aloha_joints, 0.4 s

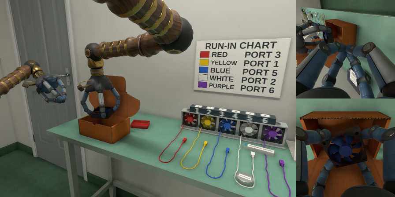R joints 12 75 -97 96 69 -85 42, 608 116 132, 9 -1 -100, 71 70 6, 99, tips 0 -59 178, 59 0 178, 0 60 178, -59 -1 179. L joints 72 30 -50 94 86 -116 -35, 564 365 168, -1 -82 -57, -70 41 -58, 1, tips 0 12 178, 13 2 179, 0 -9 178, -13 2 179. Torso joints 407. Base. Camera -36 -491 416, 85 46 -25, 47 -88 0
[1.261, 0.530, -0.881, 1.637, 1.493, -2.020, -0.611, 0.01, 0.000, 0.012, 0.178, 0.013, 0.002, 0.179, 0.000, -0.009, 0.178, -0.013, 0.002, 0.179, 0.209, 1.309, -1.693, 1.682, 1.203, -1.483, 0.735, 0.50, 0.000, -0.059, 0.178, 0.059, 0.000, 0.178, 0.000, 0.060, 0.178, -0.059, -0.001, 0.179, 0.407, 0.000, 0.000, 0.000]

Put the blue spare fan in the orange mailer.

[1.260, 0.530, -0.881, 1.637, 1.493, -2.020, -0.611, 0.00, 0.000, 0.010, 0.176, 0.008, 0.002, 0.176, -0.001, -0.005, 0.177, -0.009, 0.003, 0.177, 0.207, 1.270, -1.718, 1.649, 1.164, -1.454, 0.719, 0.43, 0.000, -0.048, 0.176, 0.042, 0.002, 0.174, -0.001, 0.043, 0.174, -0.042, 0.000, 0.175, 0.407, 0.000, 0.000, -0.001]
